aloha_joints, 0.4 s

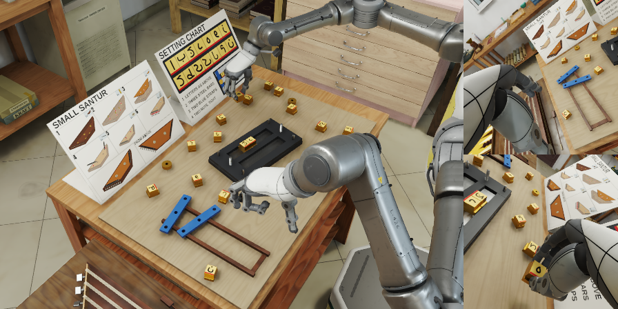R joints 86 37 -82 71 106 -46 -19, 778 -38 918, 0 -1 -100, 43 90 -1, 20, tips 16 33 134, 25 70 135, 7 70 135, -11 44 63. L joints -19 80 64 127 94 -98 25, 380 558 1154, 0 0 -100, -100 0 0, 104, tips 9 10 133, 26 -112 135, 6 -113 135, -11 -43 72. Torso joints 668. Base. Camera 163 1063 1843, 36 -62 -70, -86 -50 0
[-0.338, 1.390, 1.109, 2.214, 1.633, -1.704, 0.428, 1.00, 0.009, 0.010, 0.133, 0.026, -0.112, 0.135, 0.006, -0.113, 0.135, -0.011, -0.043, 0.072, 1.499, 0.644, -1.433, 1.245, 1.853, -0.804, -0.330, 0.20, 0.016, 0.033, 0.134, 0.025, 0.070, 0.135, 0.007, 0.070, 0.135, -0.011, 0.044, 0.063, 0.668, 0.000, 0.000, 0.000]

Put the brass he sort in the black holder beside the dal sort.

[-0.338, 1.392, 1.107, 2.214, 1.632, -1.703, 0.429, 1.00, 0.009, 0.010, 0.133, 0.026, -0.112, 0.135, 0.006, -0.113, 0.135, -0.011, -0.043, 0.072, 1.594, 0.704, -1.651, 1.635, 1.197, -0.714, 0.846, 0.06, 0.017, 0.053, 0.127, 0.025, 0.059, 0.132, 0.007, 0.060, 0.131, -0.011, 0.046, 0.060, 0.668, 0.000, 0.000, 0.000]
